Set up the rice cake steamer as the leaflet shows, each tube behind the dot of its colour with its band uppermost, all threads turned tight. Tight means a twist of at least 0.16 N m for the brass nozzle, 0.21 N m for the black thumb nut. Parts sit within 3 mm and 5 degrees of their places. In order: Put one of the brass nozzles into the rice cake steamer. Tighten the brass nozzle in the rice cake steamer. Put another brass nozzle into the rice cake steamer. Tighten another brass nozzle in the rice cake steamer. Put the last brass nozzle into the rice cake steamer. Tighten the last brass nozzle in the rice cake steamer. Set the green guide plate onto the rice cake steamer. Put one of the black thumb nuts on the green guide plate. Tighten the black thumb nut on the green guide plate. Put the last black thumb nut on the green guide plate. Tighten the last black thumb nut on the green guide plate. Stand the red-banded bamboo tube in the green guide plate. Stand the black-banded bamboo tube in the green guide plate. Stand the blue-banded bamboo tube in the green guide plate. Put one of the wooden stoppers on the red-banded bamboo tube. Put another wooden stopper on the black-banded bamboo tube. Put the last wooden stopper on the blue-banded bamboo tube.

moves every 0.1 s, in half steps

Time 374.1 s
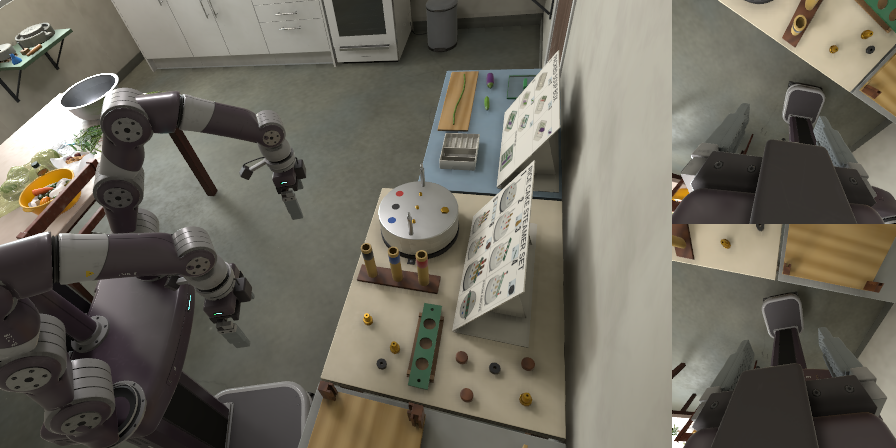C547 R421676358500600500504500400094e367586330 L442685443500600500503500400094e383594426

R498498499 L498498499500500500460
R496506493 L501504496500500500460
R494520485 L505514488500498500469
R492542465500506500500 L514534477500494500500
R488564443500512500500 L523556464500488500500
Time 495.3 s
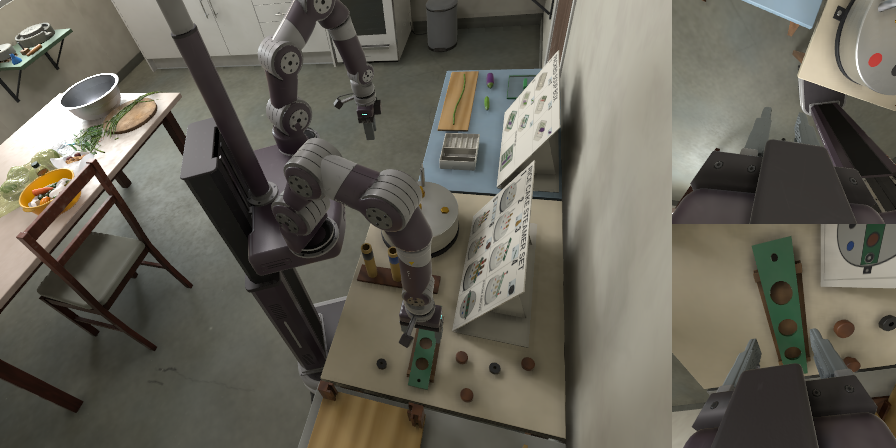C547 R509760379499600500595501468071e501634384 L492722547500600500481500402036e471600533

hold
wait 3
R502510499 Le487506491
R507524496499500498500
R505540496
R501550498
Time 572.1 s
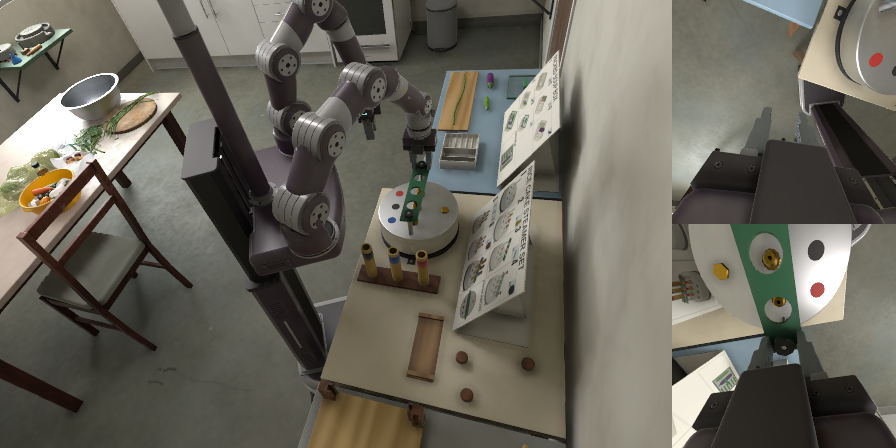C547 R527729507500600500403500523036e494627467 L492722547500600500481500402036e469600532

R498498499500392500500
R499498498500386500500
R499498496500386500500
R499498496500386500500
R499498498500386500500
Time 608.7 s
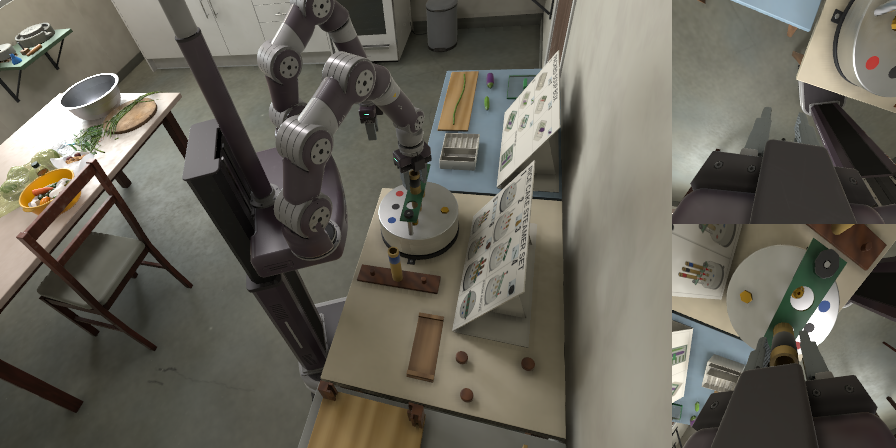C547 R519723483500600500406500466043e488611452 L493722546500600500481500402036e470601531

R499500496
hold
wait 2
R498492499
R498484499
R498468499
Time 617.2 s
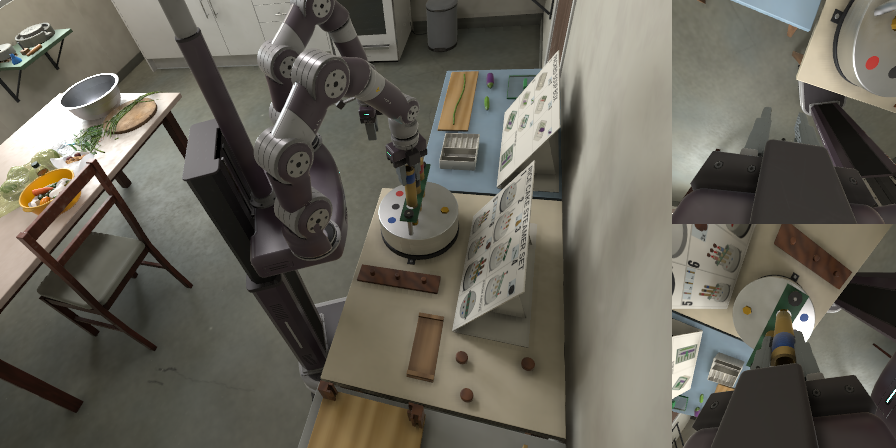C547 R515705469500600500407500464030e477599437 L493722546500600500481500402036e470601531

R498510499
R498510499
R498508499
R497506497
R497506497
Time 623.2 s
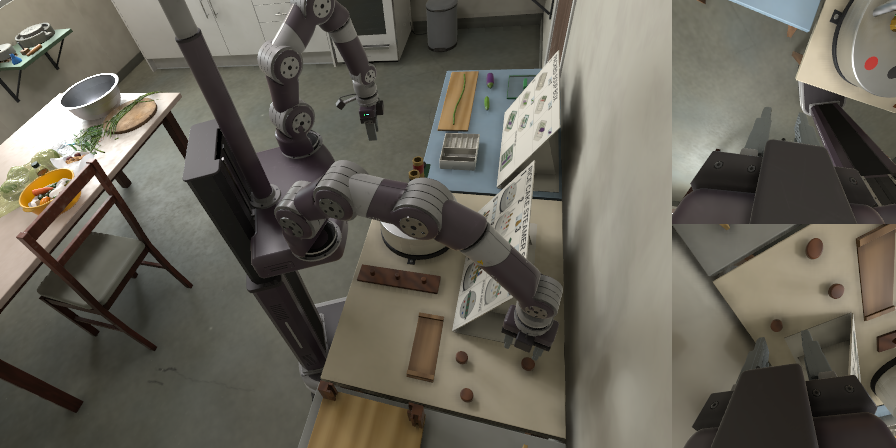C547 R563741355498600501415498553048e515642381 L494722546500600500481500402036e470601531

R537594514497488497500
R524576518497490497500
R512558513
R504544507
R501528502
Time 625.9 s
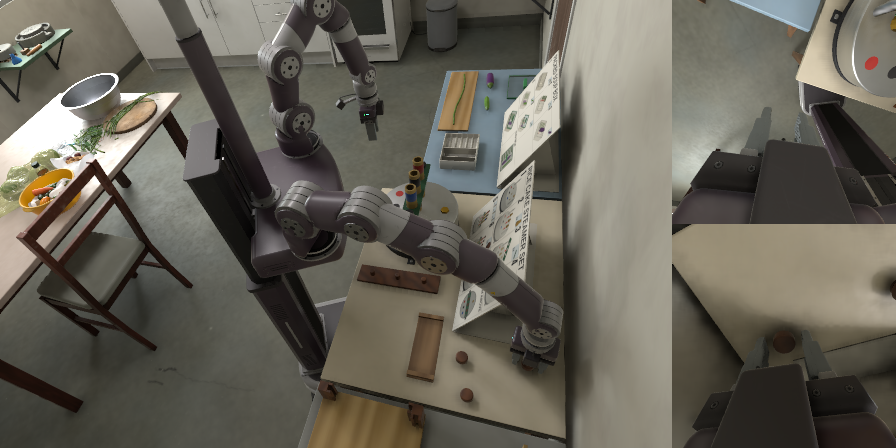C547 R570771359499600500411499546048e521671382 L494722546500600500481500402036e470601531

R498500501
hold
R498498501499500498460
R498498501501500498460
R498498501502500499469
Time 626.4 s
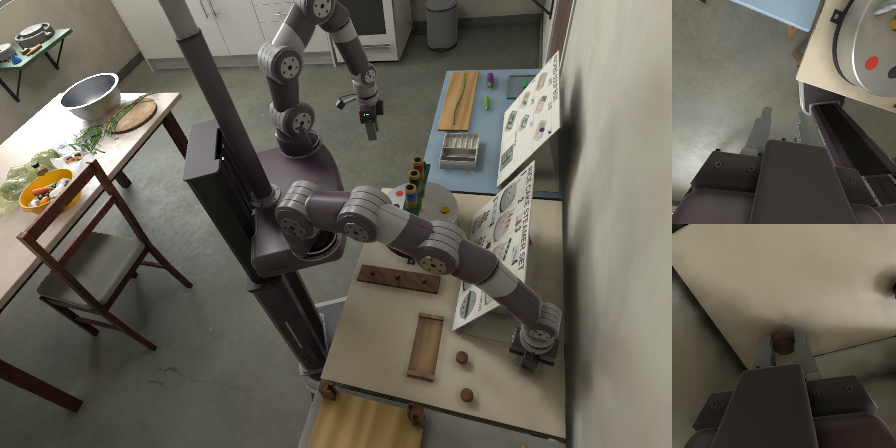C547 R570772359500600500411500546029e521671382 L494722546500600500481500402036e470601531

R498498501500500500500
hold
hold
R499490502
R498480501
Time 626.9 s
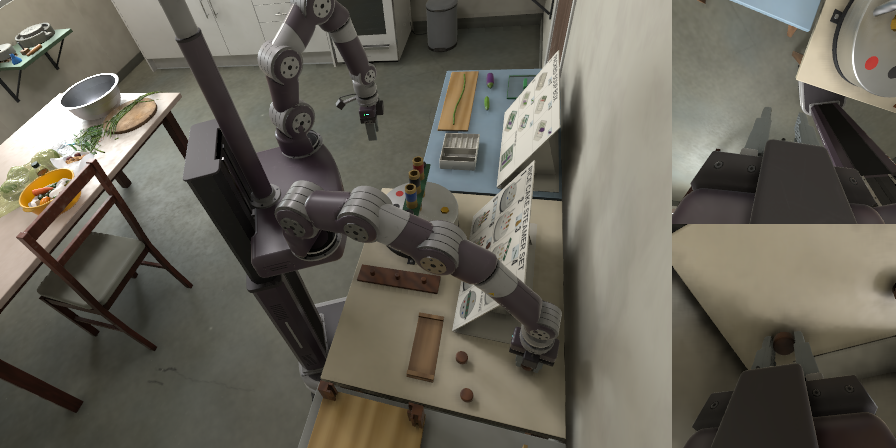C547 R570771359500600500411500546029e521670382 L494722546500600500481500402036e470601531

R497462497
R493444492500498500500
R487418485500496500500
R482398482501494502500
R478382483501492502500
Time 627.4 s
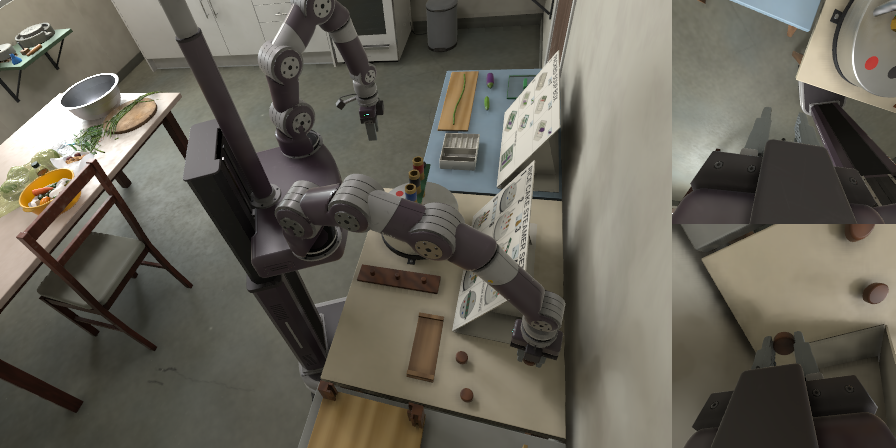C547 R568754356501600500410501544029e519654381 L494722546500600500481500402036e470601531

R475374486501490502500
R474370495501488502500
R471372508501488504500
R467376530501486504500
R467384551501482502500
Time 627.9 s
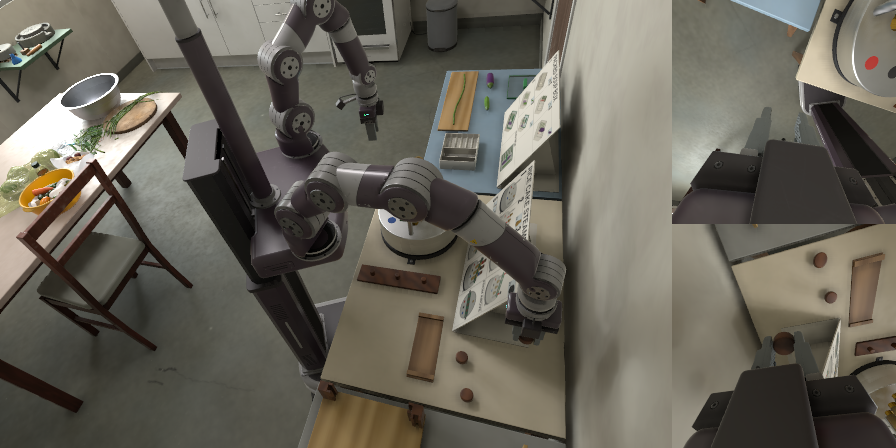C547 R561721357501600500406501534029e509626385 L493722546500600500481500402036e470601531

R467396572501480502500
R464410590501480504500
R466426604501478504500
R469440613502478501500
R468452620502476501500
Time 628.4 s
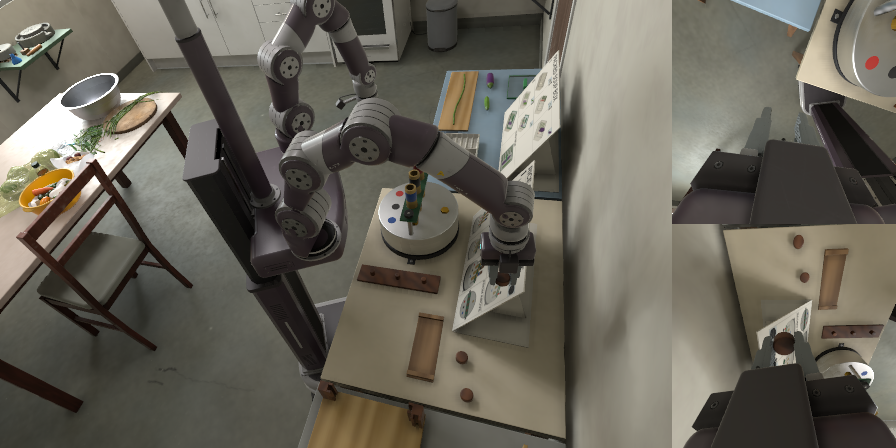C547 R552699381501600499401501515029e496605401 L493722546500600500481500402036e470601531

R467462622502476501500
R468470624502476501500
R468478626502474501500
R471486627502472501500
R469494628502472501500
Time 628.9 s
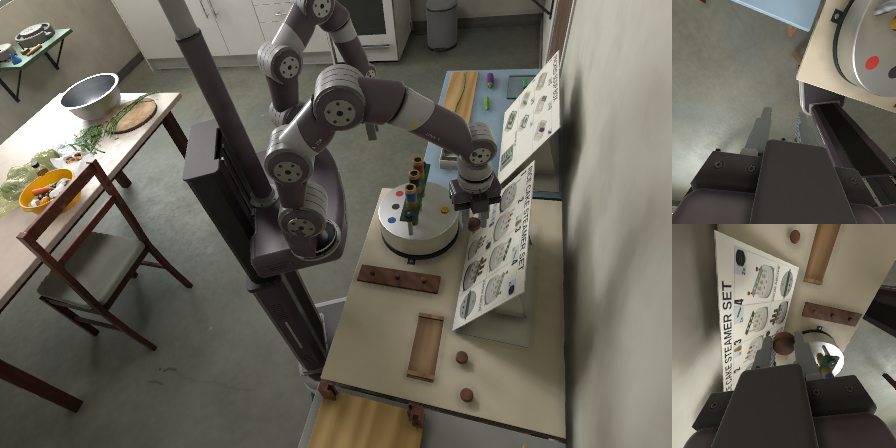C547 R544692415501600499400501491029e485598416 L493722546500600500481500402036e470601531

R469502628502470501500
R468506626502468501500
R468510626502468501500
R469514628502468501500
R471516627502466501500
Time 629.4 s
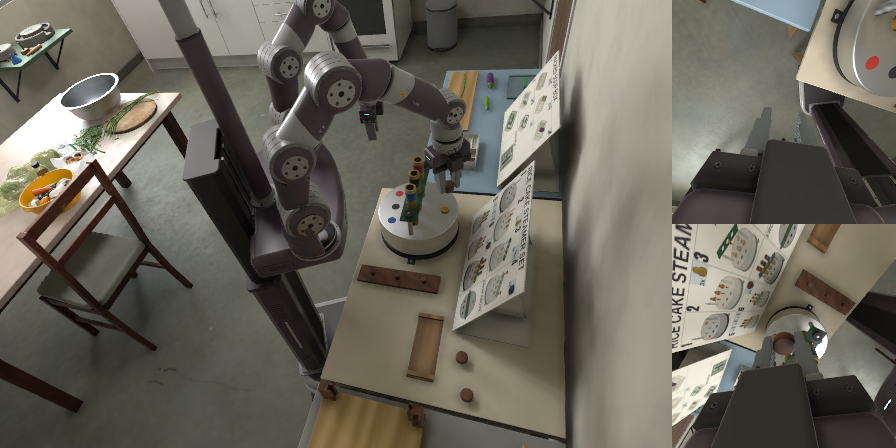C547 R536694449500600498407500463029e483598429 L493722546500600500481500402036e470601531

R469514628502466501500
R469512628504468501500
R468510626504468501500
R468506620502470501500
R470504611502472499500
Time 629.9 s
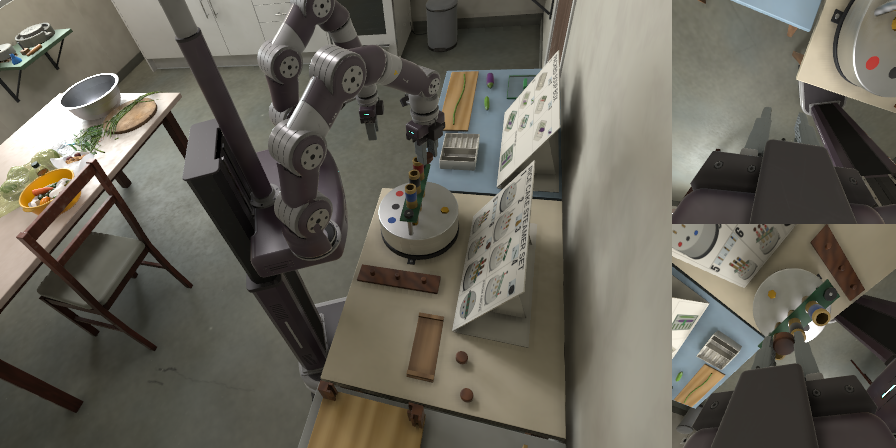C547 R528697482500600498422499437029e484603445 L493722546500600500481500402036e470601531

R475504586504476499500
R480506560504482501500
R488514531
R495524510502496499500
R498526501
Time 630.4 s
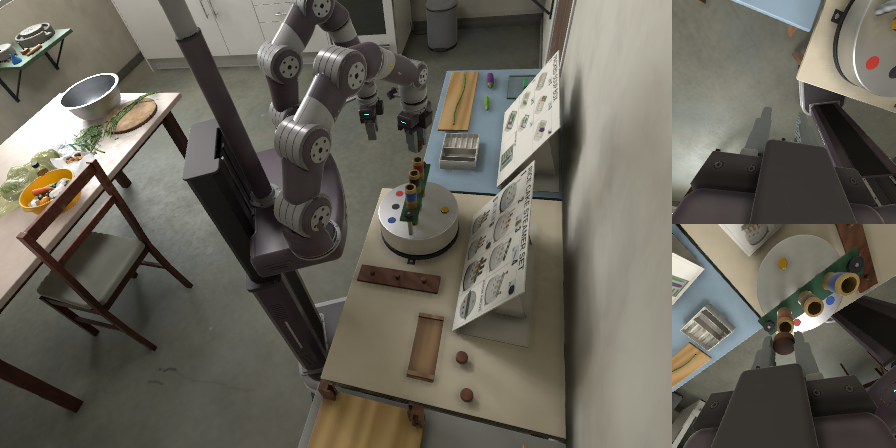C547 R524701497500600500431500428029e485608453 L493722546500600500481500402036e470601531

R498522499
R498516499
R498508499
R498502499
hold
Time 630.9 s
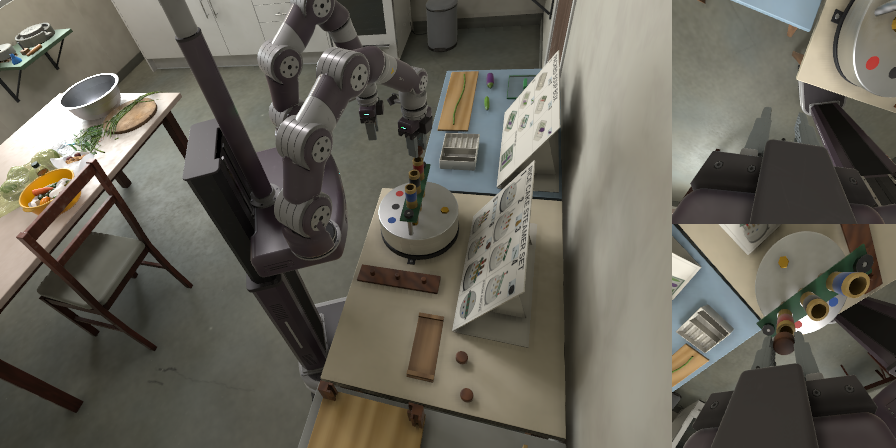C547 R524705497500600500431500427029e486609454 L493722546500600500481500402036e470601531

hold
hold
hold
R498498494
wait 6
R496506495
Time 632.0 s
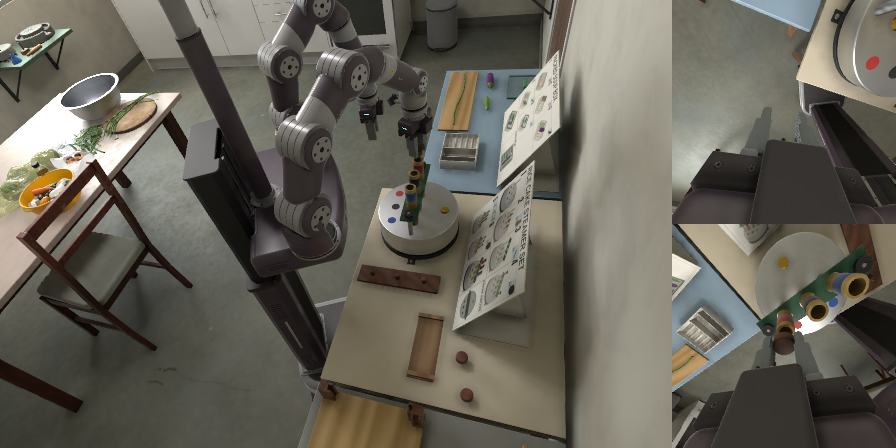C547 R524705497500600500431500427029e486609454 L493722546500600500481500402036e470601531

R494514493
R494518493
R496520495
R497520497
R497516497
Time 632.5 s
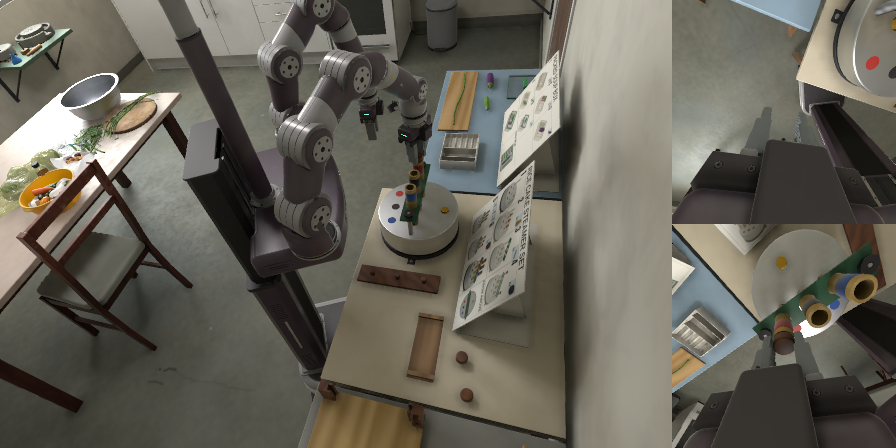C547 R523711496500600500431500427029e487611455 L493722546500600500481500402036e470601531

R498508499
hold
hold
R499500496
R499500496500500500515
hold
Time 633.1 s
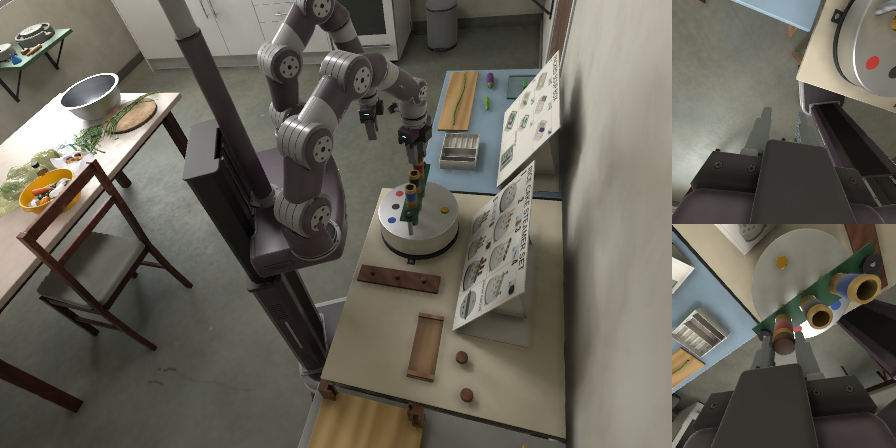C547 R523711496500600500431500427044e487612455 L493722546500600500481500402036e470601531

hold
R498496499
hold
hold
hold
R499490496
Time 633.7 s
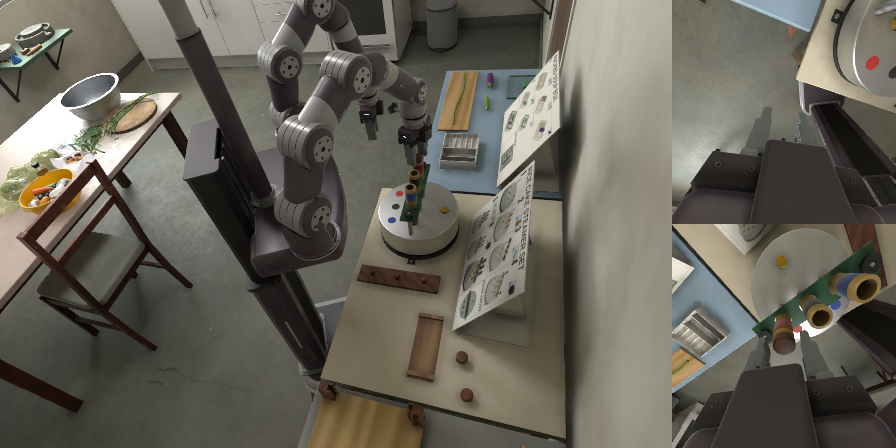C547 R523711496500600500431500427044e487612455 L493722546500600500481500402036e470601531

R499482496
R500470492
R501464483500502500500
R507466458500506500500
R513474430500508500504
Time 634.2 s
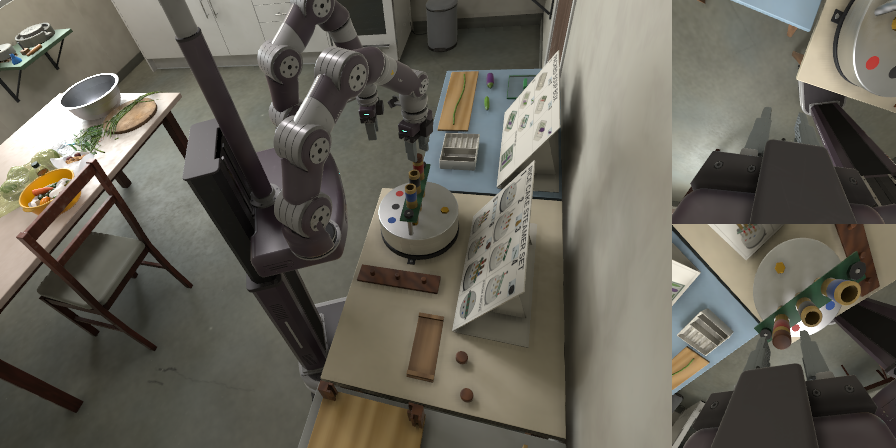C547 R524704492500600500430500429044e485607451 L493722546500600500481500402036e470601531

R514490400499510502500
R513506380498510501500
R509524372498508501500
R501536375498506501500
R497544376498506501500
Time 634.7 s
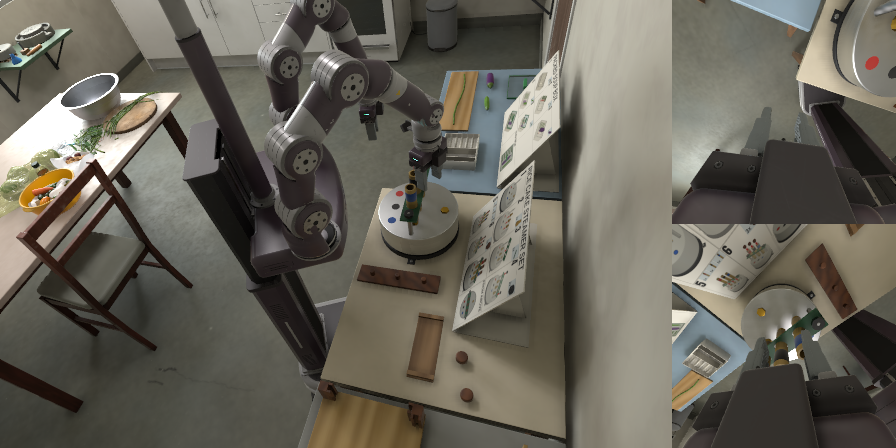C547 R528708462499600500425500434048e485602436 L493722546500600500481500402036e470601531

R495550376498508501500
R493554377498508499500
R494554379498508499500
R494554379498510499500e522526448 Le501500502
R492556379498512499500
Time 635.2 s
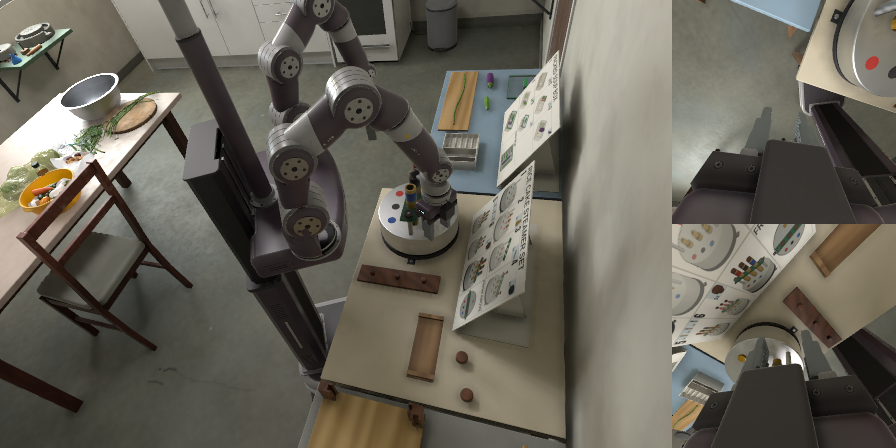C547 R527722430499600501419500441048e491606423 L493722546500600500481500402036e470601531

R490556380498512499500
R490556380498510501500
R490556380498510501500
R490556380498510499500
R490556382498510499500
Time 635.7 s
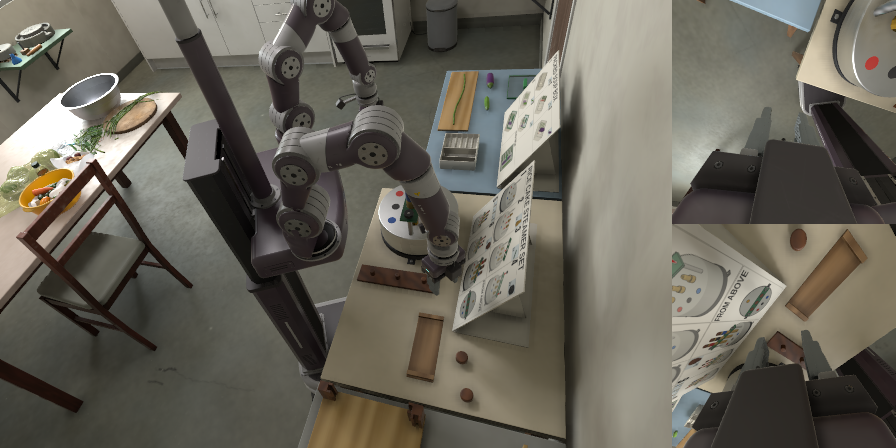C547 R526737398499600502414500449048e499617403 L494722546500600500481500402036e470601531

R495558385496510499500
R507562390496512499500
R516564397496512499500
R521558421498510499500
R520550446498508499500
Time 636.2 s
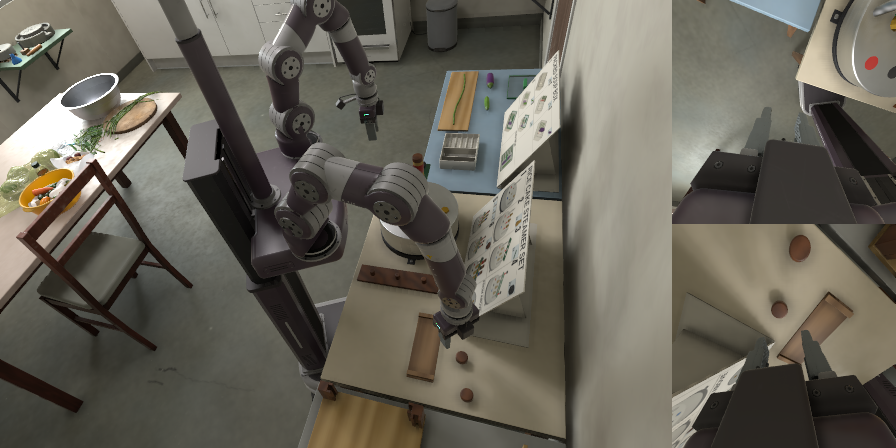C547 R529754370499600501409500458048e505633384 L494722546500600500481500402036e470601531

R512542471
R505536488498502499500
R499524498
R498514501
R498506501
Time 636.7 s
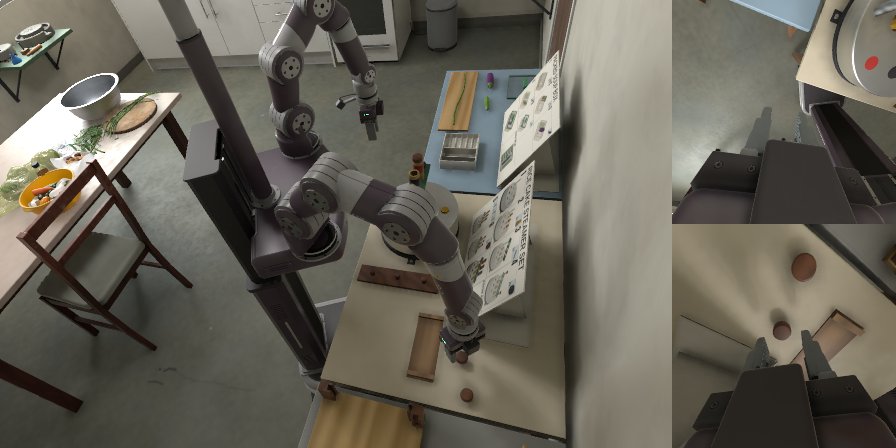C547 R531762366500600500408500460048e507642381 L493722546500600500481500402036e470601531

hold
hold
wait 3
R499498502
R499498504
hold
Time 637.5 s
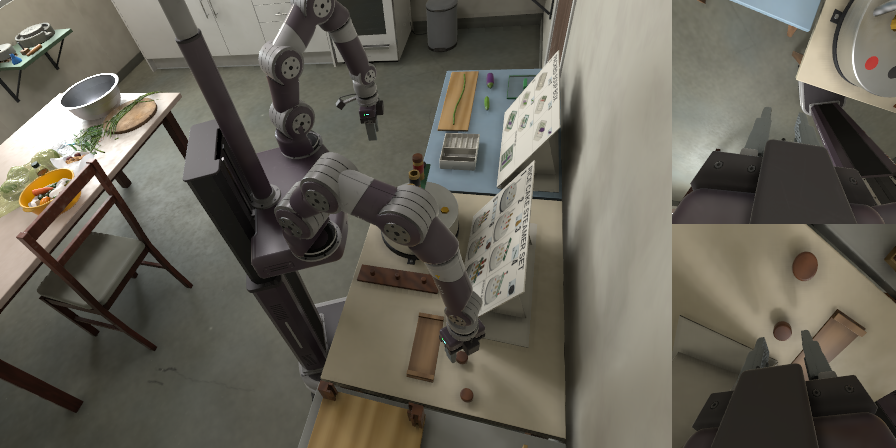C547 R531763367500600500408500460048e507642381 L494722546500600500481500402036e470601531

hold
hold
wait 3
R498506501
R498518501
R500528500
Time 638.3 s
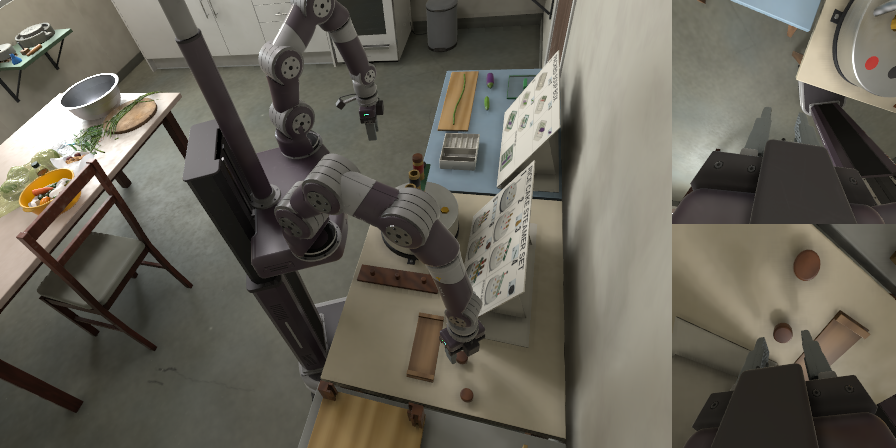C547 R531766367500600500408500460048e508644381 L493722546500600500481500402036e470601531

R500534500
R500530500
R498520501498500499500
R498508501
hold
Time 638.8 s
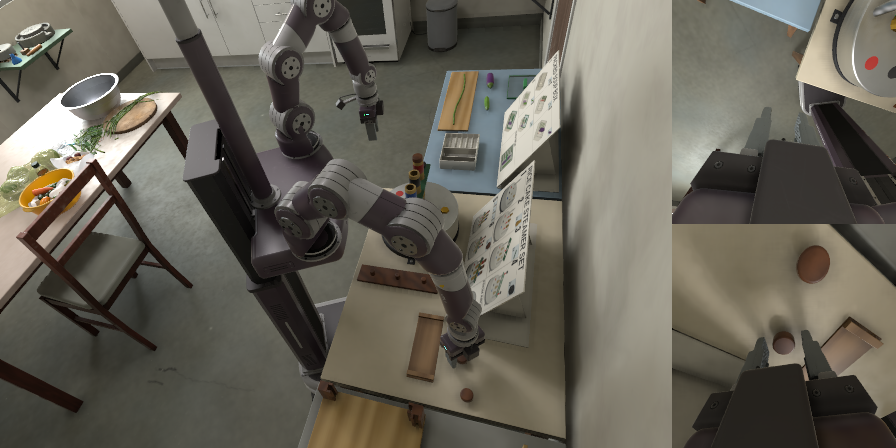C547 R531772367500600499408500460048e509650380 L493722546500600500481500402036e470601531

hold
R498498501500500500460
R498500501500500500460
R498500501500500500466
hold
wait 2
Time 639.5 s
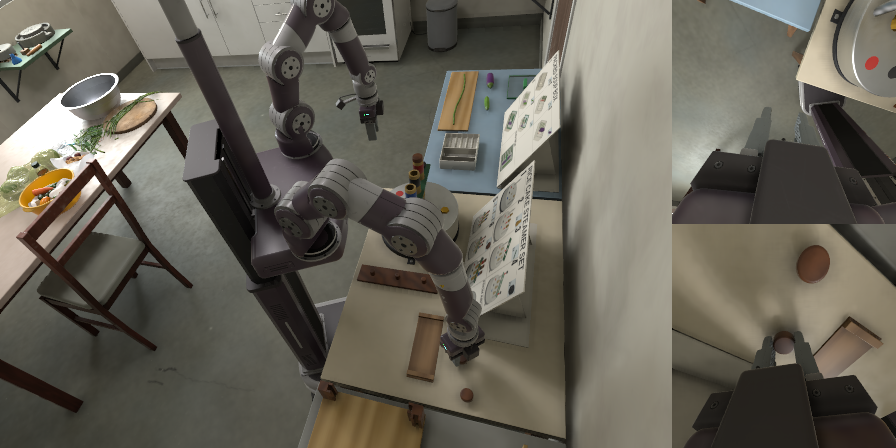C547 R531772367500600499408499460029e510650380 L493722546500600500481500402036e470601531

R498490501
R498480501
R494464508500496500500
R487448520502492499500
R476434547502484499500
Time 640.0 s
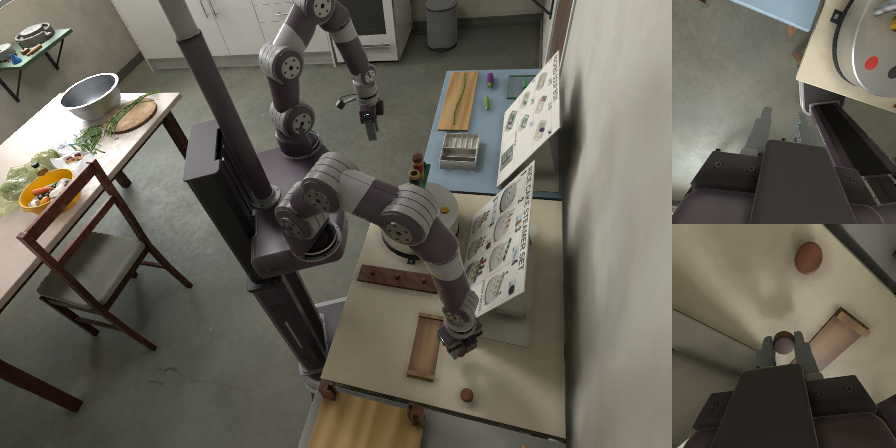C547 R529763370500600500410500456029e508643382 L494722546500600500481500402036e470601531

R469426572502476499500
R475424593501474502500
R485424606501476502500
R493426612502478501500
R498428613502478501500
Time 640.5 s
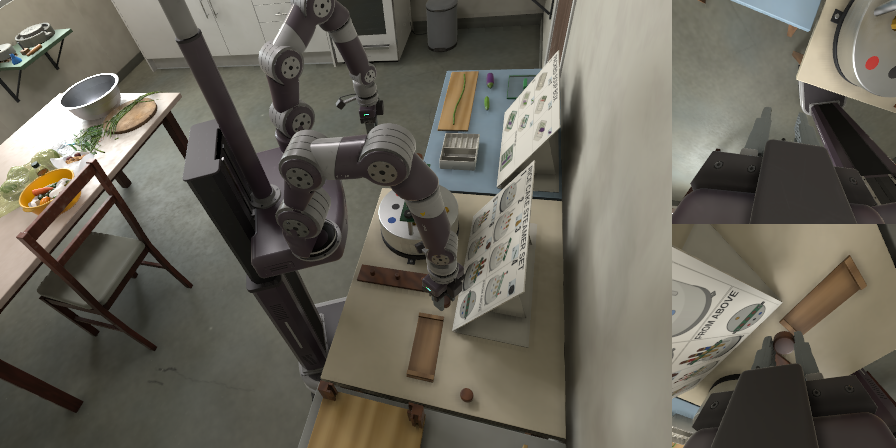C547 R525745393501600499421500439029e502622400 L493722546500600500481500402036e470601531

R500428613502478501500
R498426613502478501500
R498426613504478501500
R495426612504478501500
R495426612502476501500
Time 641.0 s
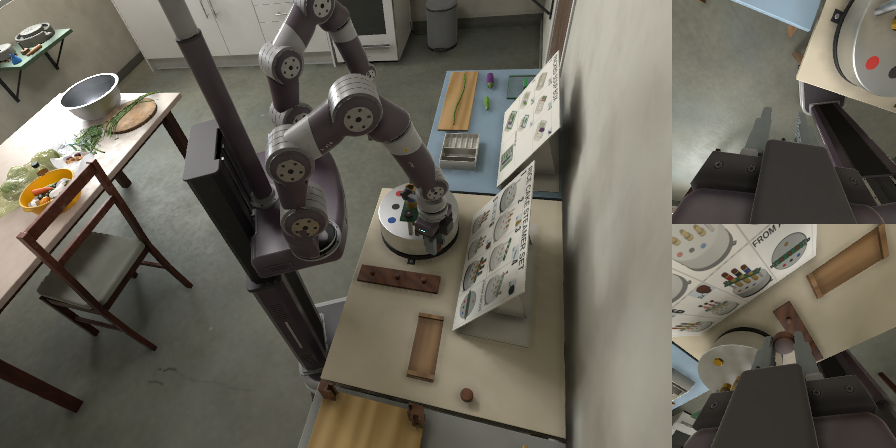C547 R525725424501600499435500424029e491607420 L493722546500600500481500402036e470601531

R495426612502476501500
R494428614503476503500
R494430614503474503500
R492434617502474501500
R491440619502478501500
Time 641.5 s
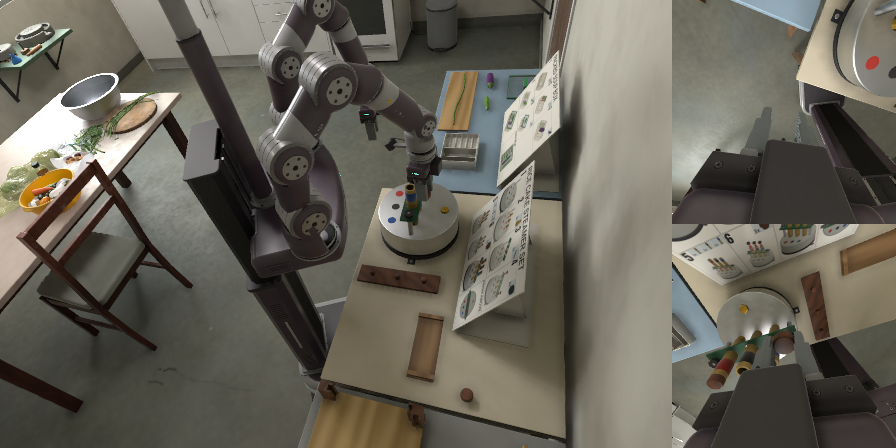C547 R523704457501600499456499410029e480599432 L493722546500600500481500402036e470601531

R487452618502480501500
R483464611502482501500
R483478590502486501500
R486492565502490501500
R492508536
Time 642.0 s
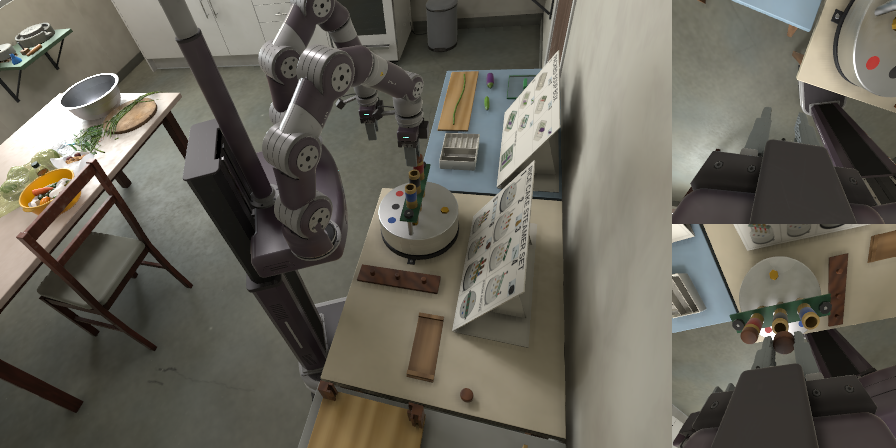C547 R519698481500600499468499405029e479600442 L493722546500600500481500402036e470601531

R496522514502498499500
R497526503
R498522499
R499516498
R498510499
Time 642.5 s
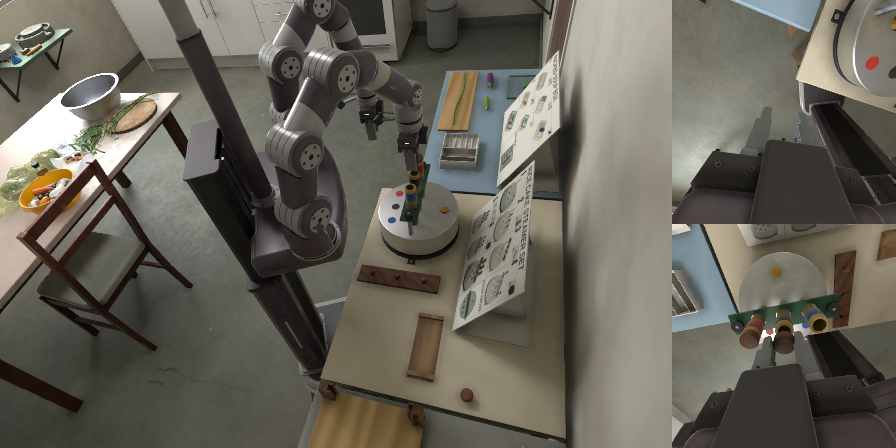C547 R519704483500600500468500405029e481603445 L493722546500600500481500402036e470601531

R498504499
hold
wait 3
R499498496
R498498494
hold
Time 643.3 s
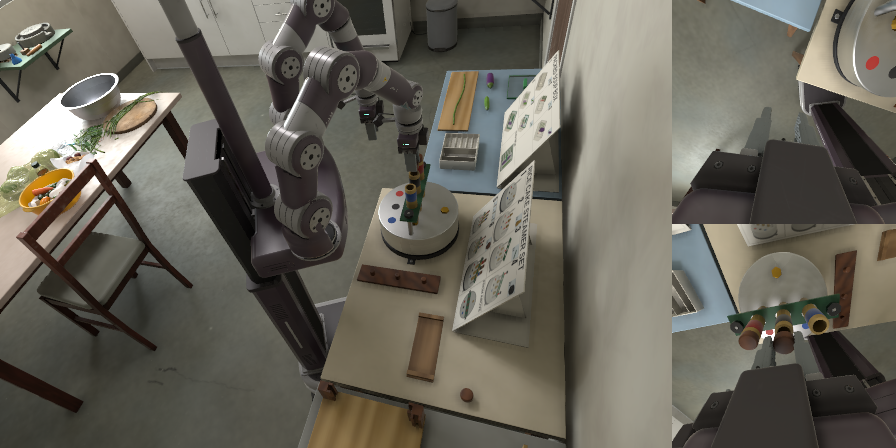C547 R519705482500600500468500405029e481603445 L493722546500600500481500402036e470601531

hold
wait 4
R499504496
R499510496
R498514499
R498516499
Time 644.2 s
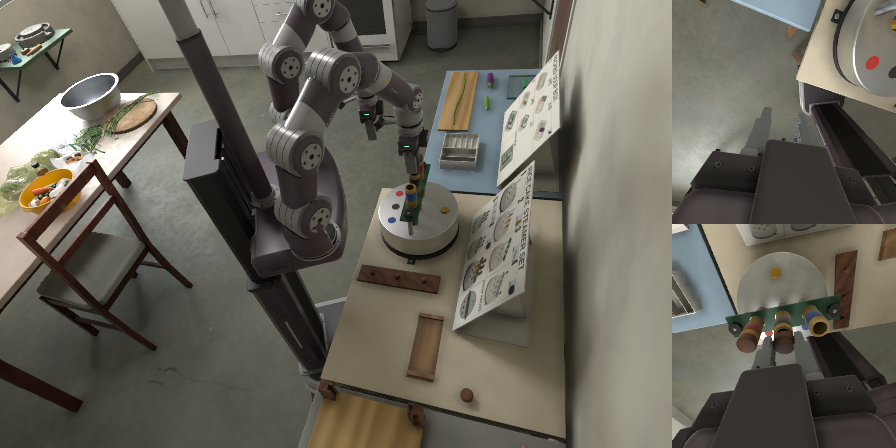C547 R519707482500600500468500405029e482604446 L493722546500600500481500402036e470601531

R499516498
R499514498
R498514499
R497512497
hold
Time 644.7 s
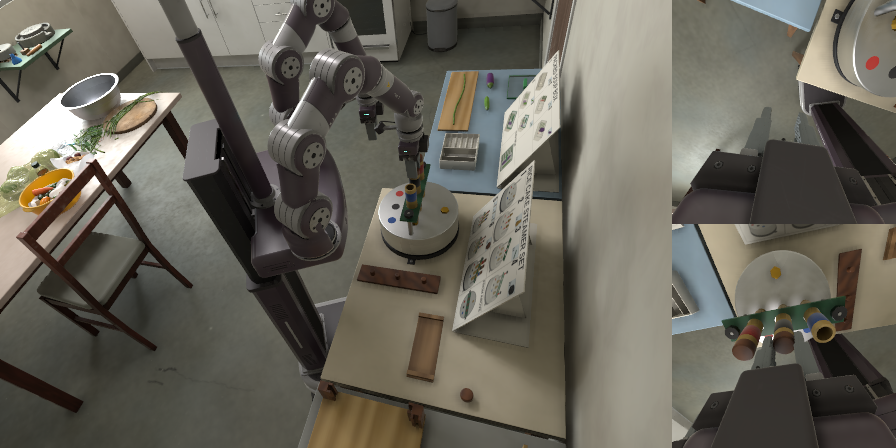C547 R519711482500600500468500405029e483606447 L493722546500600500481500402036e470601531

hold
hold
R499502498500500500515
R499500498
hold
